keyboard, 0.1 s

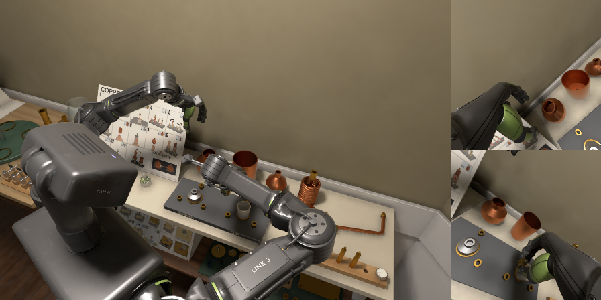R 13 770 664, 0 100 0, 46 0 89, 10, tips 15 34 124, 24 59 125, 6 60 125, -10 43 56, -22 41 51. L -101 643 850, 0 100 0, -53 0 -85, 58, tips 15 -10 124, 23 -83 126, 6 -83 125, -10 -40 66, -21 -39 60. Base. Camera 909, 0 67 74, 100 -1 0

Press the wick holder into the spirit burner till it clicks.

R> a19 f5 w10 q1 x10
